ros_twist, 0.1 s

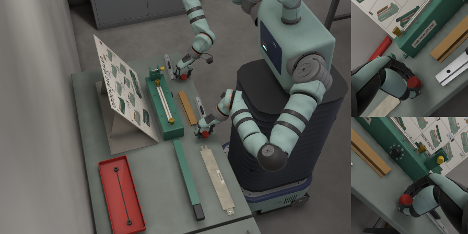R 397 -202 27, 0 0 -100, 100 0 0, 23, tips 13 21 104, 18 56 106, 3 57 105. L 407 129 25, -1 0 -100, -100 0 1, 23, tips 13 -21 105, 18 -56 106, 4 -57 105. Base. Camera 744 1012 1245, -16 -63 -76, -96 27 -3

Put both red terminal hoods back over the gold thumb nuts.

right_twist: {linear: {x: 0.017, y: 0.007, z: 0.206}, angular: {x: 0.00, y: 0.00, z: 0.00}}
right_gripper: {position: 0.008}
right_thumb: {thumb_x: 0.000, thumb_y: 0.000, thumb_z: 0.000}
right_index: {index_x: 0.000, index_y: 0.000, index_z: 0.000}
right_middle: {middle_x: 0.000, middle_y: 0.000, middle_z: 0.000}
left_twist: {linear: {x: 0.082, y: -0.037, z: 0.128}, angular: {x: 0.00, y: 0.00, z: 0.00}}
left_gripper: {position: 0.009}
left_thumb: {thumb_x: 0.000, thumb_y: 0.000, thumb_z: 0.000}
left_index: {index_x: 0.000, index_y: 0.000, index_z: 0.000}
left_middle: {middle_x: 0.000, middle_y: 0.000, middle_z: 0.000}
cmd_vel: {linear: {x: 0.000, y: 0.000}, angular: {z: 0.00}}
